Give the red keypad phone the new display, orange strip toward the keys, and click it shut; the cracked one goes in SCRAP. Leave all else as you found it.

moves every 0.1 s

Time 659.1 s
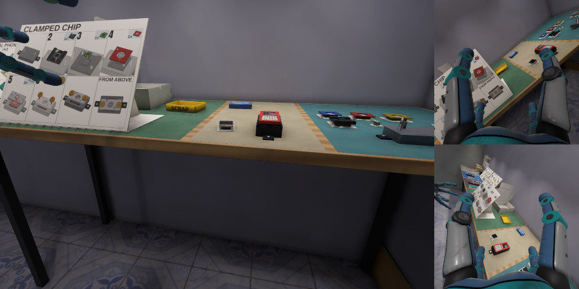C520 R553444318430513570569537562126t500427623i572500623m500572623r428500623e611505282 L445489322552513584584479451126t500573623i573500623m500427623r427500623e391540243 E498520

R500499499 L500499499
R500496499 L500496499e497496499
R500491498e507491496 L500491499e491487498
R500484498e511483492 L500484499e488478496
R500478498e510477492 L500478498e488472496
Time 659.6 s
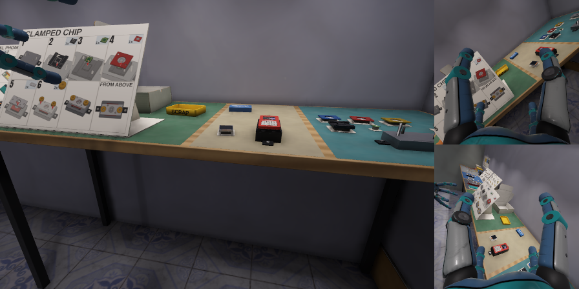C520 R553444317430513570569537562126t500427623i572500623m500572623r428500623e614505281 L445489322552513584584479451126t500573623i573500623m500427623r427500623e388539243 E498520

R500473498e509472494 L500473499e489469499
R500473499e508472495 L500473499e491470500
R500476500e506476495 L500476499e494473498
R501478500e505479494 L500478499e495476496
R500477499501500500500e505478495 L500477499e495475497
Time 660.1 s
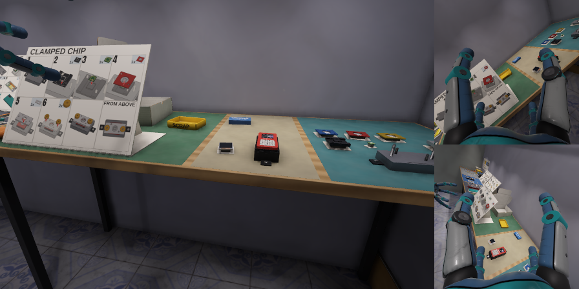C520 R553443318430513570569537562126t500427623i572500623m500572623r428500623e617503278 L445488322552513584584479451126t500573623i573500623m500427623r427500623e383535242 E498520

R500478499e504478495 L500478500e496475497
R500478499e504478495 L500478500e496475497
R500479499e504478495 L500479499e496476496
R500478499e505477495 L500478499e496475497
R500477500e506476495 L500478499e495475497
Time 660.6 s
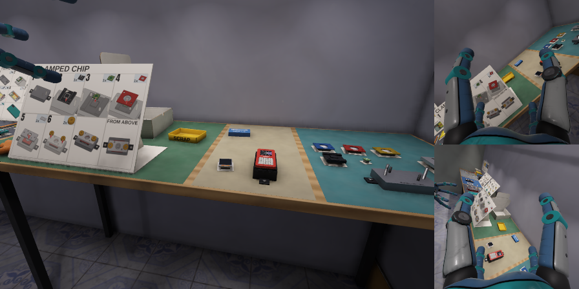C520 R553443318430513570569536563126t500427623i572500623m500572623r428500623e620502275 L445488323552513584585479451126t500573623i573500623m500427623r427500623e381533241 E498520

R500481500e506479494 L500481500e496476496
R500488500e506485493 L500488500e497481493
R501494499e505492494 L500494499e497490495
R500498499500500500500
R500499499
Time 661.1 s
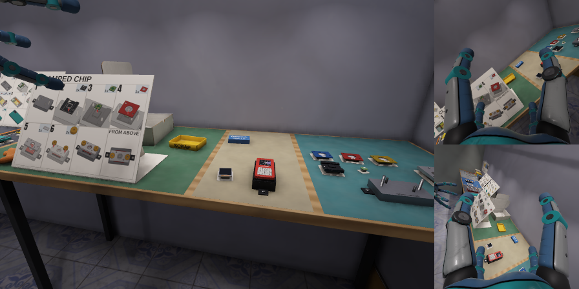C520 R553446318430513570569536563126t500427623i572500623m500572623r428500623e622502273 L445490323552513584585479451126t500573623i573500623m500427623r427500623e379531239 E498520

hold
hold
hold
L501498499
L505497499500502500500
L510495498499503500500e499494507
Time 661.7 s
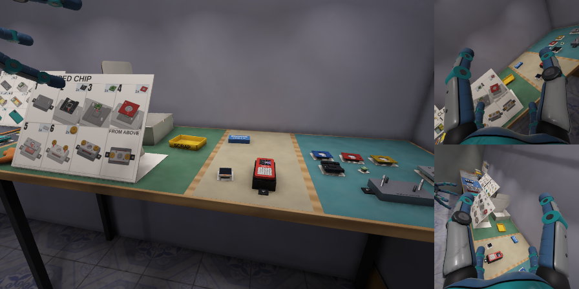C520 R553445318430513570569536563126t500427623i572500623m500572623r428500623e622501273 L447490323554513583584479449126t500573623i573500623m500427623r427500623e379531240 E498520

L515494498498504500500e498491511
L519493497498506500500e498488514
L523492496497507500500e498486517
L527491494496508500500e499482520
L530492493496509501500e499479521
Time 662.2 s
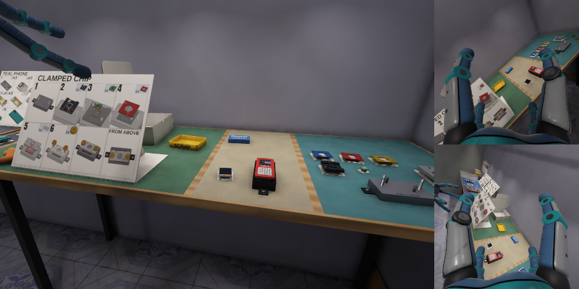C520 R553445318430513570569536562126t500427623i572500623m500572623r428500623e622501273 L459487320564518575577476441126t500573623i573500623m500427623r427500623e379524248 E498520

L531493491495509502500e499475522
L531493489494509502500e499471523
L530494488493508503500e500466524
L529496488492507505500e500464524
L526498487491507506500e502461522
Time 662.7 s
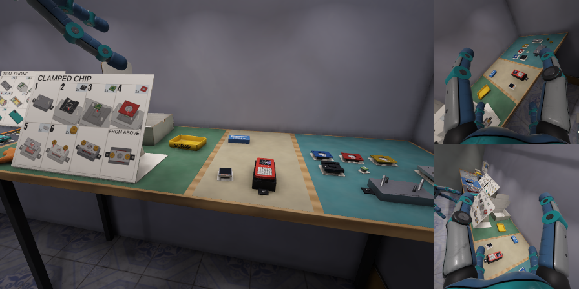C520 R553445318430513570569536562126t500427623i572500623m500572623r428500623e622501273 L474485315572529563570473434126t500573623i573500623m500427623r427500623e379507261 E498520

L522499487490505507500e501458519
R500498499 L518500488490503508500e502454517
L513501489490501508500e502454513
L508502490490499509500e502451509
L503501492491496509500e501450505
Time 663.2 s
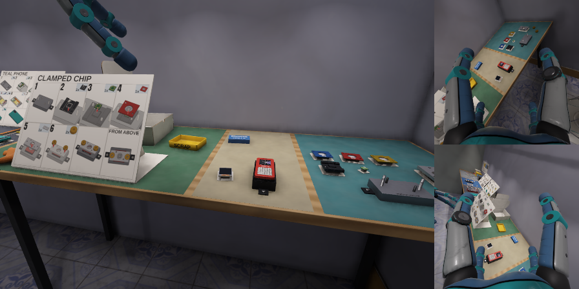C520 R553445318430513570569536562126t500427623i572500623m500572623r428500623e622501273 L483487309567553553572471437126t500573623i573500623m500427623r427500623e380483269 E498520

L498499495491493509500e503451502
L493498496491491508500e504453498
L489497498492489507500e502454493
L485494499492488506500e502456489
L483491500493487506500e502458487
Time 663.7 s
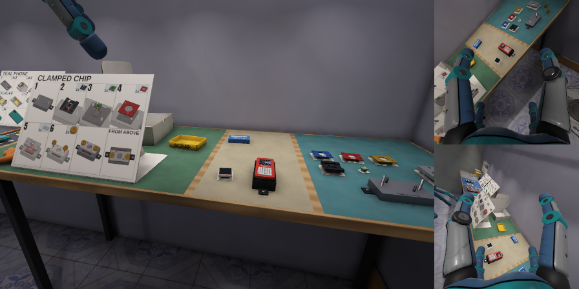C520 R553445318430513570569536563126t500427623i572500623m500572623r428500623e622501273 L477486308548569554587474458126t500573623i573500623m500427623r427500623e381457267 E498520

L481490500494485505500e502461485
L479489500495484503500e501466483
L479487500496484501500e500470481
L479486500496485500500e500472480
L480485499497485500500e500475480
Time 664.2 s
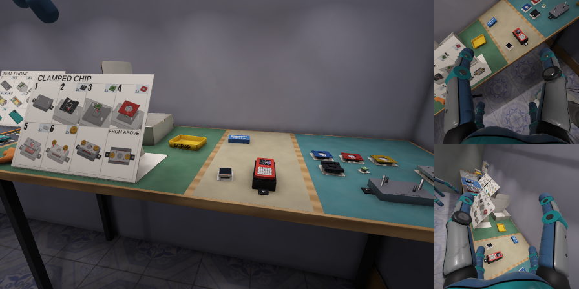C520 R553445318430513570569536563126t500427623i572500623m500572623r428500623e622501273 L467481308530575559595474484126t500573623i573500623m500427623r427500623e381439257 E498520

L481485498498485499500e500479481
L482486497498486498500e499483483
L483487497498488498500e499486484
L486489497498490498500e499488485
L489490497499491498500e499491487
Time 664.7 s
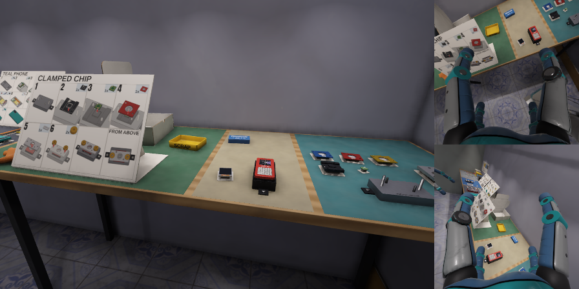C520 R553445318430513570569536563126t500427623i572500623m500572623r428500623e622501273 L456474307517577562595470510126t500573623i573500623m500427623r427500623e380430248 E498520

L491491498499493498500e499493490
L493493498499494498500e499495492
L495495498500496499500e500496494
L497497498500498500500
L499498499
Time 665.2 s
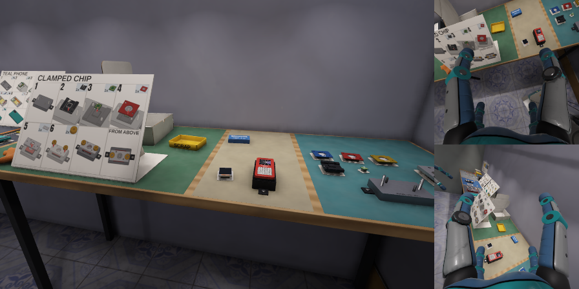C520 R553445318430513570569536563126t500427623i572500623m500572623r428500623e622501273 L453471307514577563593468518126t500573623i573500623m500427623r427500623e380428244 E498520

hold
hold
hold
hold
hold
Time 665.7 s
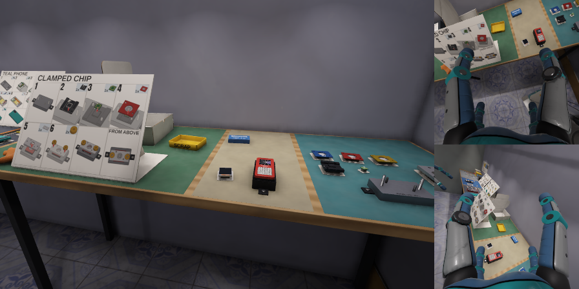C520 R553445318430513570569536563126t500427623i572500623m500572623r428500623e622501273 L453471307514577563593469518126t500573623i573500623m500427623r427500623e380428244 E498520

L500498498
hold
hold
L500498499
hold
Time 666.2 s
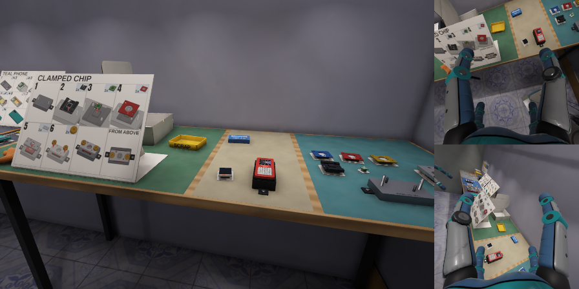C520 R553445318430513570569536563126t500427623i572500623m500572623r428500623e622501273 L453471307514577562593469518126t500573623i573500623m500427623r427500623e380427244 E498520

hold
R498499499500500499500
R493501499501498497500
R487503500503497495500
R480505500504495492500
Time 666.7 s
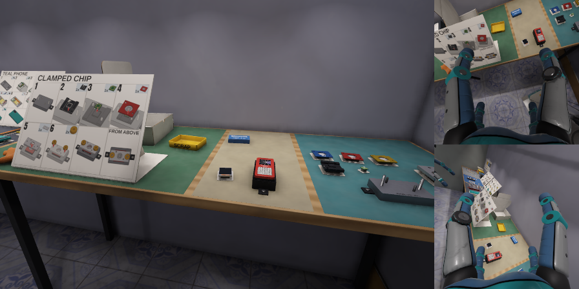C520 R549446318428515568569531566126t500427623i572500623m500572623r428500623e622500274 L453471307514577563593469518126t500573623i573500623m500427623r427500623e380427244 E498520

R474508498505494489500
R468510497507492486500
R463513496509490484500e483493514
R459516494510489481500
R455519491512487479500
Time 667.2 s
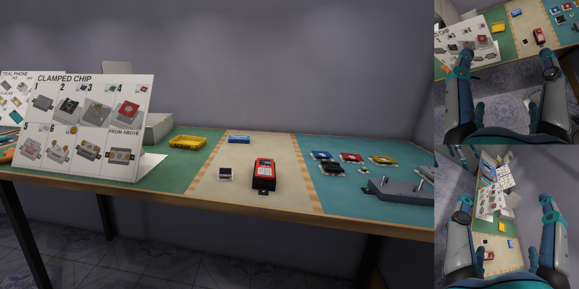C520 R529455316424528558560499580126t500427623i572500623m500572623r428500623e615496280 L453471307514577563593469518126t500573623i573500623m500427623r427500623e380427244 E498520

R452521488514485477500
R451525485516483476500
R452529482517482474500
R453533479518480473500e477481514
R456536477520479472500e475479513
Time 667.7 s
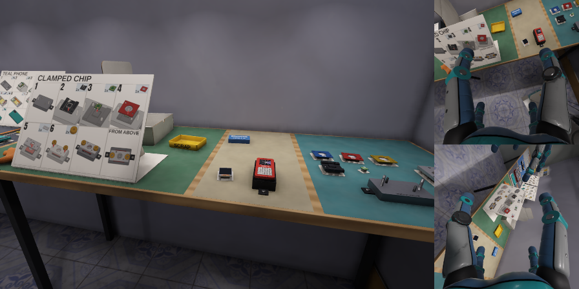C520 R503471307425549544518452586126t500427623i572500623m500572623r428500623e602488289 L453471307514577562593469518126t500573623i573500623m500427623r427500623e380427244 E498520

R460539476521478471500e474478512
R465542475521477471500e473476510
R472544476521476471500e474477508
R479545478521476470500e474477507
R486545481520476470500e473477505
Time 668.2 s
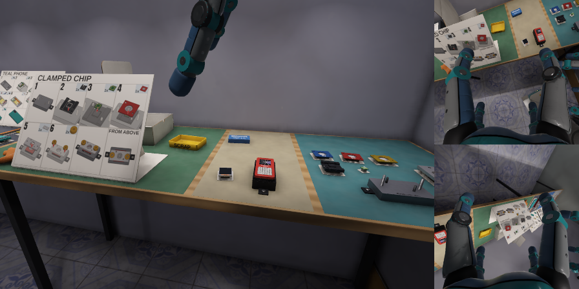C520 R487496294441571538451431553126t500427623i572500623m500572623r428500623e588476294 L453471307514577562593469518126t500573623i573500623m500427623r427500623e380427244 E498520

R492544485520476471500e475478503
R499542488519477472500e476479501
R504539491517479473500e477479500
R508535496516480474500e480480499
R511531499514481475500e481482498
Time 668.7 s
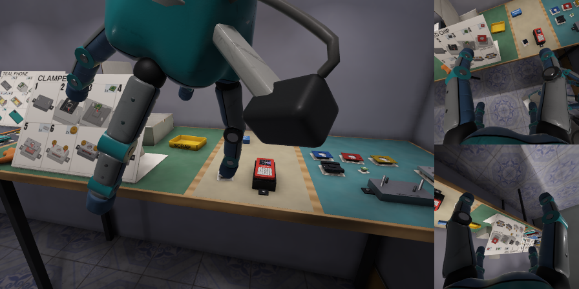C520 R489519290464583543409459503126t500427623i572500623m500572623r428500623e575464295 L453471307514577563593469518126t500573623i573500623m500427623r427500623e380427244 E498520

R513527501512483477500e482484497
R514521503511486480500e485485497
R514517504510488483500e488488497
R513513504508490485500e489490497
R511510503506492488500e492492498
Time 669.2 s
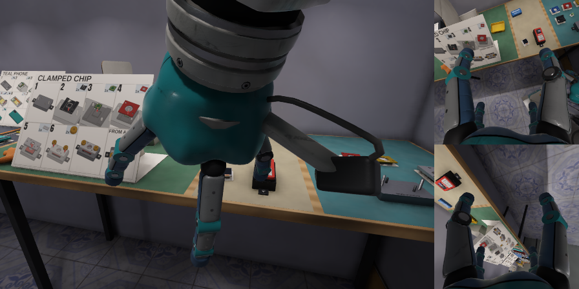C520 R497530292481583552403493475126t500427623i572500623m500572623r428500623e568457293 L453471307514577562593469518126t500573623i573500623m500427623r427500623e380428244 E498520

R508506503504495491500e493494498
R504503501502497495500
R502500500
hold
hold
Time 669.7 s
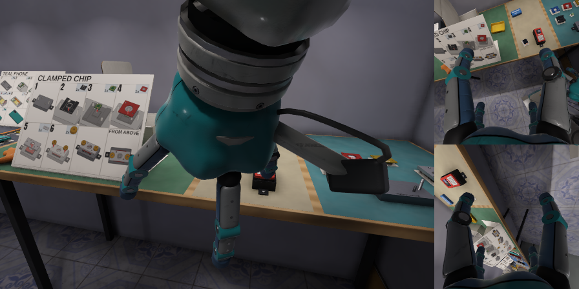C520 R499531293483583554404500471126t500427623i572500623m500572623r428500623e567455293 L453471307514577562593469518126t500573623i573500623m500427623r427500623e380427244 E498520

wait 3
R500498499
hold
R500498499
R500498499
hold
hold
B502500500
B508500500
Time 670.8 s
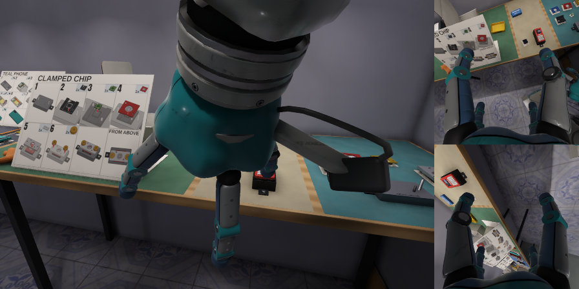C520 R499531293483583554404500471126t500427623i572500623m500572623r428500623e567455293 L453471307514577563593469518126t500573623i573500623m500427623r427500623e380428244 E498520

B517500500
B527500500
B536500500
B545500500
B553500500
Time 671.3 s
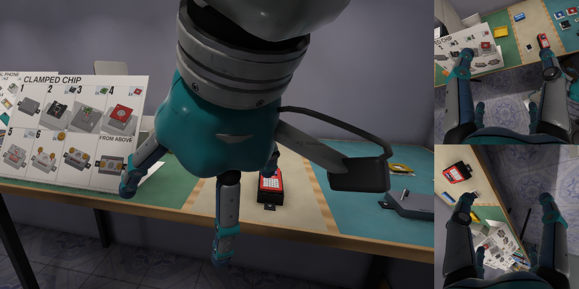C520 R499531293483583554404500471126t500427623i572500623m500572623r428500623e567455293 L453471307514577563593469518126t500573623i573500623m500427623r427500623e380428244 E498520

B559500500
B564500499
B567500499
B568500499
B567500499
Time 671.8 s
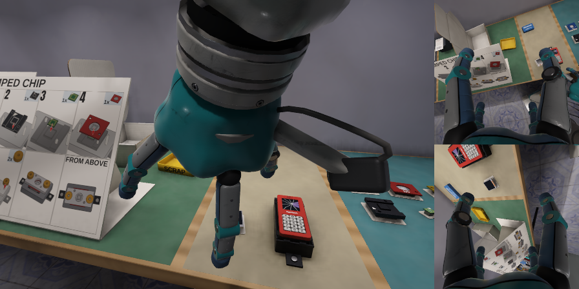C520 R499531293483583553404500471126t500427623i572500623m500572623r428500623e567455293 L453471307514577562593469518126t500573623i573500623m500427623r427500623e380427244 E498520

B565500499
B561500499
B556500499
B549500499
B540500499
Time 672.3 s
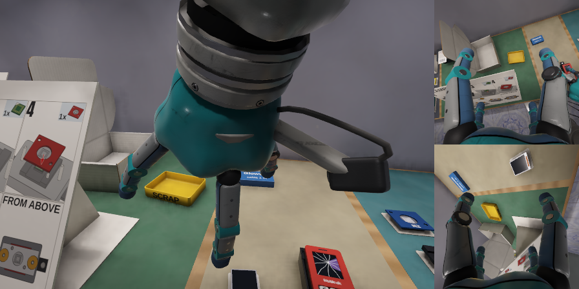C520 R499531293483583553404500471126t500427623i572500623m500572623r428500623e567455292 L453471307514577562593469518126t500573623i573500623m500427623r427500623e380427243 E498520

B531500499
B521500500
B511500500
B503500496
B500500485
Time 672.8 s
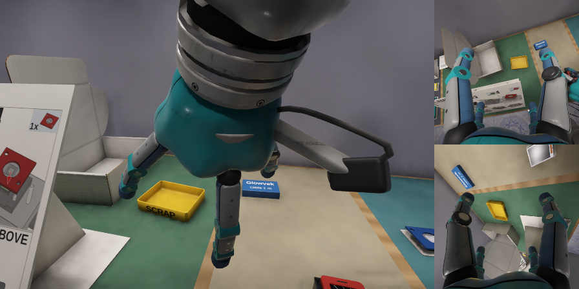C520 R499531293483583553404500471126t500427623i572500623m500572623r428500623e567455293 L453471307514577562593469518126t500573623i573500623m500427623r427500623e380427243 E498520

B499499470
R501499500 L501499500 B499499455
L502500501 B499498444
B499497436
B500495430
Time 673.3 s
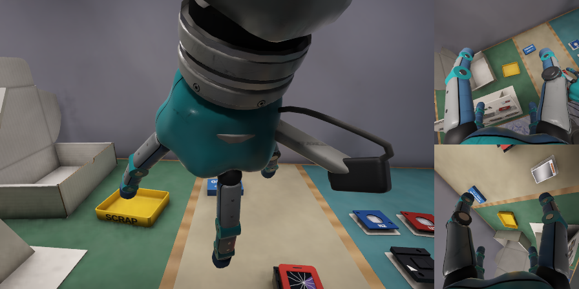C520 R499531293483583553404500471126t500427623i572500623m500572623r428500623e567455293 L454471307514577562593469518126t500573623i573500623m500427623r427500623e380427244 E498520

L500498499 B500492428
R501499500 B500491430
B500488433
B500486440
B500484452
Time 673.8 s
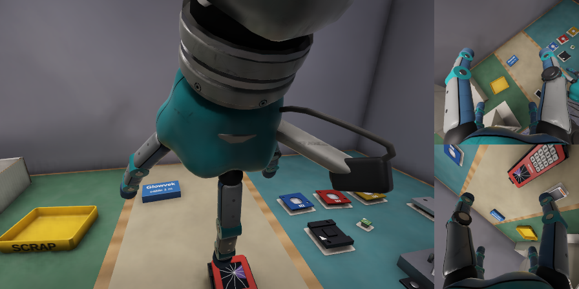C520 R499531293483583554404500471126t500427623i572500623m500572623r428500623e568455292 L454471307514577562593469518126t500573623i573500623m500427623r427500623e381427247 E498520

B500482463
B500480474
B500479486
L499498498
L499498497
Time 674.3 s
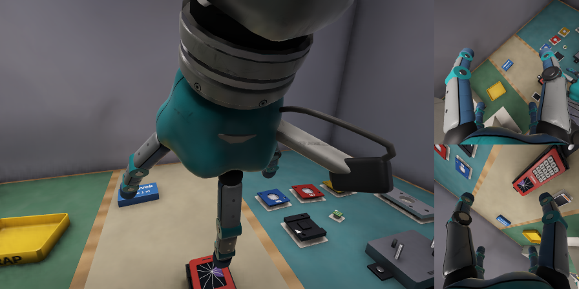C520 R499531293483583553404500471126t500427623i572500623m500572623r428500623e567455293 L454471307514577562593469518126t500573623i573500623m500427623r427500623e380427244 E498520

hold
hold
hold
hold
hold
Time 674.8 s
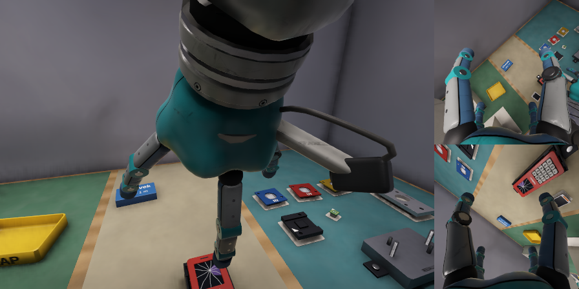C520 R499531293483583553404500471126t500427623i572500623m500572623r428500623e567455293 L454471307514577562593469518126t500573623i573500623m500427623r427500623e380427244 E498520

hold
hold
B500500500 E506507
E524529
E550561
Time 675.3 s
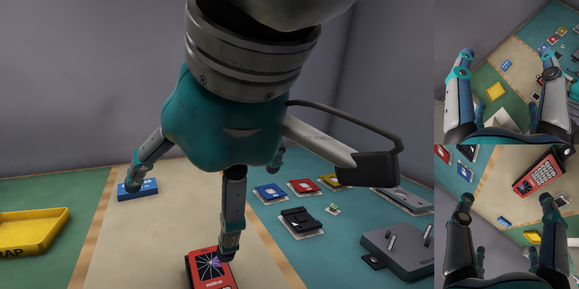C521 R500530293484583554404500472126t500427623i572500623m500572623r428500623e568454292 L455471307515577562593469517126t500573623i573500623m500427623r427500623e381427245 E498521

R498499500 L498498499 E574589
R498500502500499500500 L497500501500499500500 E585602
E578593
E555566
R500498498 L501498498
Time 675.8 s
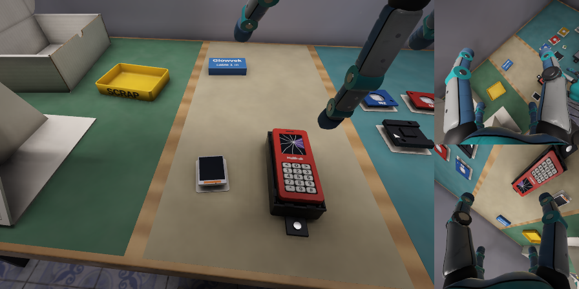C549 R527518291506583556401500512126t500427623i572500623m500572623r428500623e589442263 L491458321538577552593469479126t500573623i573500623m500427623r427500623e399414294 E521549

R501499500500501500500 L502499501500501500500
hold
L501499499
L500498498
hold
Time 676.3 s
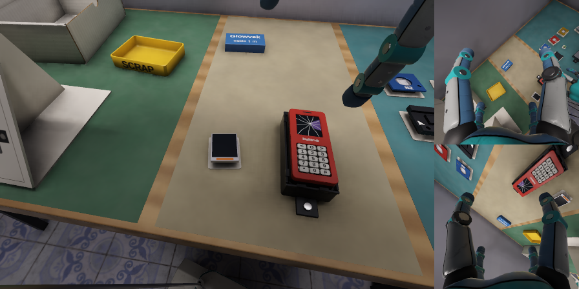C552 R530516290509583555401500517126t500427623i572500623m500572623r428500623e591441260 L496457323541577550591469474126t500573623i573500623m500427623r427500623e402413300 E524552

hold
R500499499i503500499r497500499
Ri510500495r490500495
Ri517500491r483500491
Ri514500492r486500492
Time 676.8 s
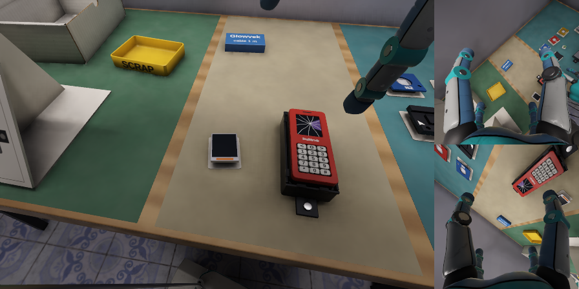C552 R530516290509583555401500517126t500427623i581500620m500572623r419500620e591441260 L496457323541577550591469474126t500573623i573500623m500427623r427500623e402413299 E524552

Ri511500493r489500493
Ri507500494r493500494
Ri507500494r493500494
Ri504500497r496500497
Rt500502500i505500496m500499500r495500496
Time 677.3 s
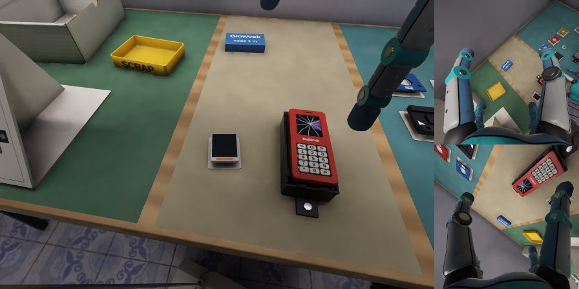C552 R530516290509583555401500517126t500427623i592500612m500572623r408500612e591441260 L496457323541577550591468474126t500573623i573500623m500427623r427500623e402413299 E524552

R500507497497500500500t500510500m500490500
R499520494494500501500t500512500m500488500
R498531492492500502500t500511500m500489500
R498538491490500502500t500508499m500490499
R498540490488500501500t500506500m500489500
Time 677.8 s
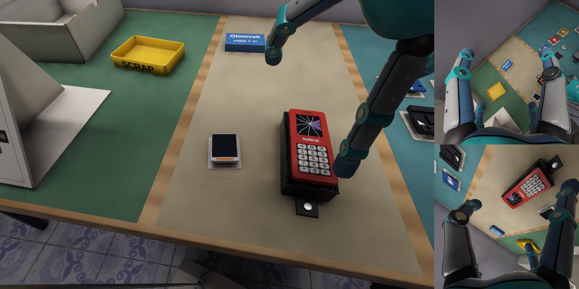C552 R530529286507589545401500517104t500441623i596500609m500559624r404500609e591450262 L496457323540577550591469474126t500573623i573500623m500427623r427500623e402413299 E524552

R498539490489500501500t500505500m500489500
R498534491491500502500t500505500m500488500
R498526493493500502500t500507500m500489500e497516502
R499515495495500501500t500508500m500489500e498509501
Rt500508500m500489500
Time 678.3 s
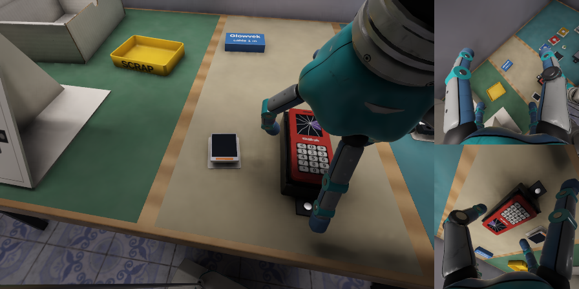C552 R529546282505595530401500517078t500451623i596500609m500542623r404500609e590460264 L496457323540577550591469474126t500573623i573500623m500427623r427500623e402413299 E524552

Rt500508500m500495500
Rt500507500m500495500
Rt500507500m500499500
Rt500506499i500500499m500488497r500500499
Rt500502500i501500499m500499500r499500499
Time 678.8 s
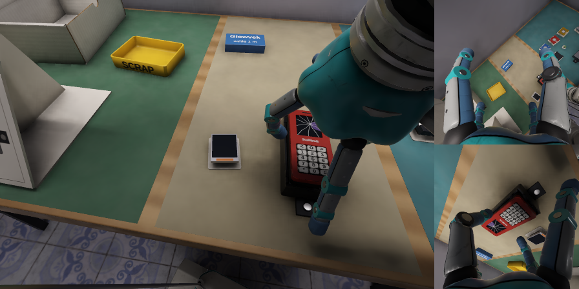C552 R529546282505595530401500517059t500462623i595500609m500534623r405500609e590461264 L496457323540577550591468474126t500573623i573500623m500427623r427500623e402413299 E524552

R500500498t500504499m500495499
R500503493t500503500i503500497m500504501r497500497
R500506489
R500506489501500499500i502500498r498500498
R500506492i503500498
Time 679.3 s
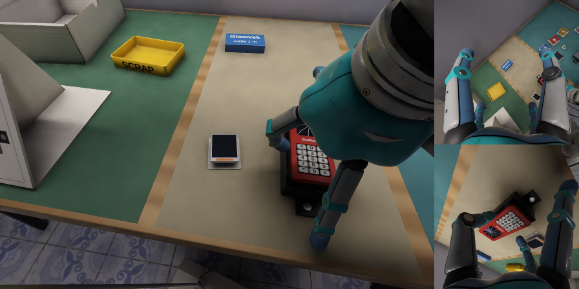C552 R529549279505595531401500517054t500466623i595500610m500534623r405500610e590463264 L496457323540577550591469474126t500573623i573500623m500427623r427500623e402413299 E524552

R499506496
R500505498i502500498
R500505499
R500504500
hold
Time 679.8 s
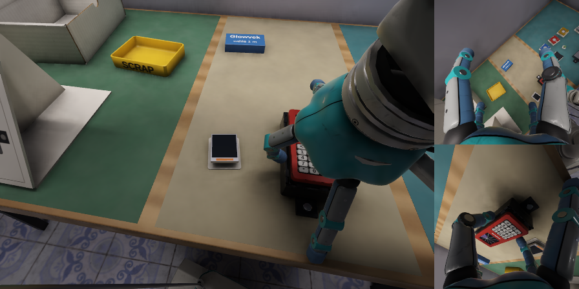C552 R529552278506595531401500517055t500466623i597500608m500534623r405500610e589466264 L496457323540577550591469474126t500573623i573500623m500427623r427500623e402413299 E524552

hold
Rt500501500m500498500
Rt500509500m500490500
Rt500504499i499500501m500493498r499500499
Rt500500501m500499500r498500498
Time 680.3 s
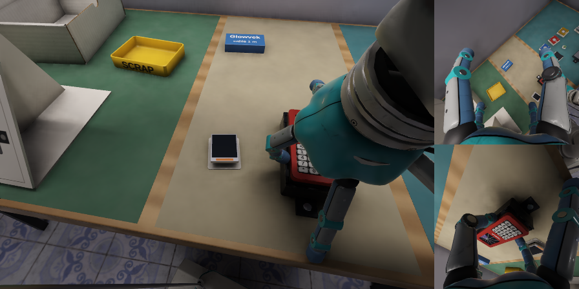C552 R529552278506595531401500517046t500470623i597500608m500530623r406500610e589466264 L496457323541577550591468474126t500573623i573500623m500427623r427500623e402413299 E524552

R500499499t500505499m500492498
Rt500517494i496500503m500476491r501500500
Rt500527487i495500504m500463480r503500502
Rt500527485i495500504m500460475r505500504
Ri495500504m500460474r504500503
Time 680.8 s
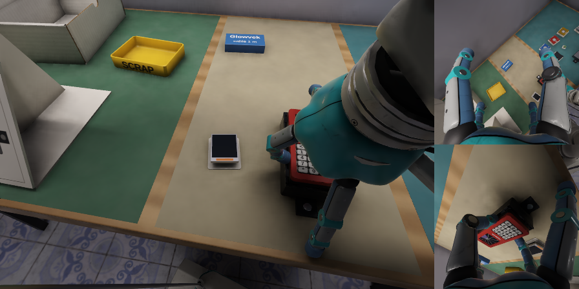C552 R529552278505595531401500517042t500473622i592500612m500529623r411500615e589466264 L496457323541577550591468474126t500573623i573500623m500427623r427500623e402413299 E524552

Rt500526486i495500504r503500502
Ri494500504r502500501
Ri494500504
Ri494500504r499500499
Ri495500503r494500496
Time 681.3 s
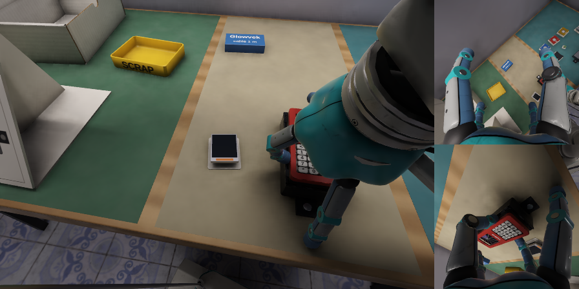C552 R529552278505595531401500517042t500473622i584500618m500529623r418500620e590466264 L496457323541577550591468474126t500573623i573500623m500427623r427500623e402413299 E524552

Ri496500502r495500497
Rr501500500
Rr506500504
Rr508500505
Rr509500504
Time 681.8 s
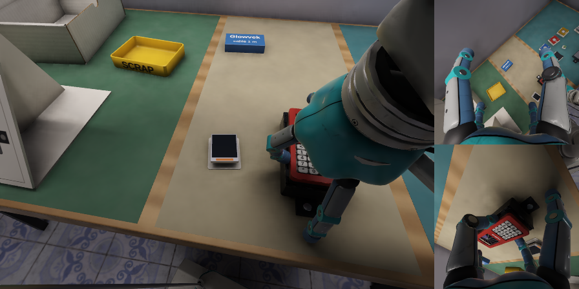C552 R529552278505595531401500517042t500473622i580500620m500529623r420500621e590466264 L496457323541577550591468474126t500573623i573500623m500427623r427500623e402413299 E524552

Rr505500502
Rr500500499
Rr494500497
hold
hold
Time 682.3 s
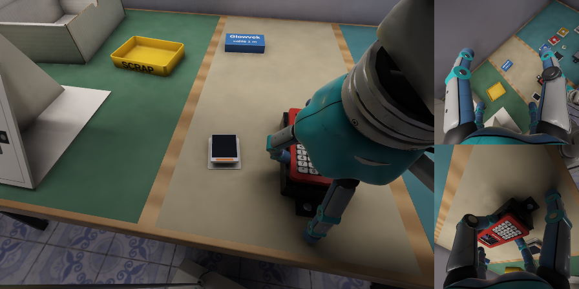C552 R529552278505595531401500517042t500473622i580500620m500529623r424500623e590466264 L496457323541577550591468474126t500573623i573500623m500427623r427500623e402413299 E524552

Rr494500496
Rr499500499
hold
Rr499500499
hold
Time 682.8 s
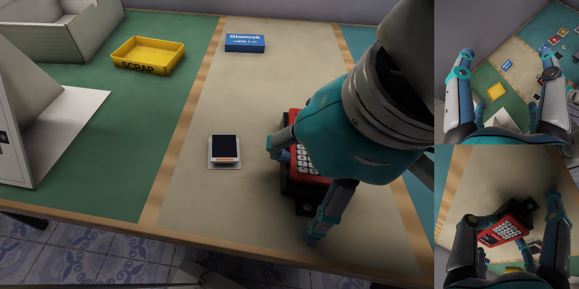C552 R529552278505595531401500517042t500473622i580500620m500529623r424500623e590466264 L496457323541577550591468474126t500573623i573500623m500427623r427500623e402413299 E524552

hold
hold
hold
hold
Rr493500496
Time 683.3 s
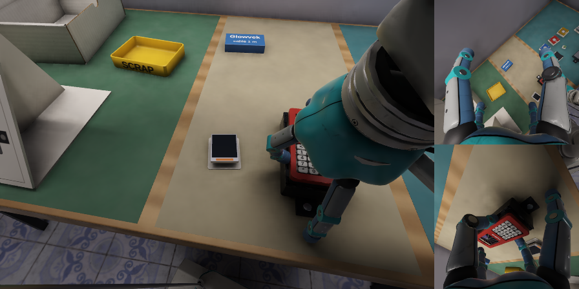C552 R529552278505595531401500517042t500473622i580500620m500529623r425500623e590466264 L496457323541577550591468474126t500573623i573500623m500427623r427500623e402413299 E524552

Rr495500498
hold
Rr499500499
Rr504500501
Rr506500502
